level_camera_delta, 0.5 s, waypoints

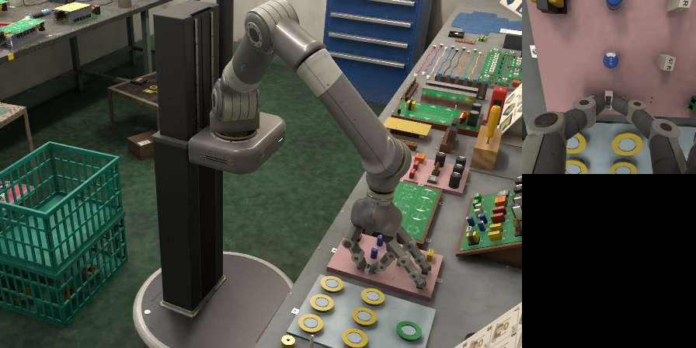R 280 843 1087, -1 100 0, 91 1 -42, 6, tips 0 -17 177, 30 124 157, 0 13 179, -30 124 157. Base. Camera 881, 2 49 87, 100 -3 0

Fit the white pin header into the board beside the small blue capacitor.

R501488501500500500494t500517492i500486511m500473486r500486511
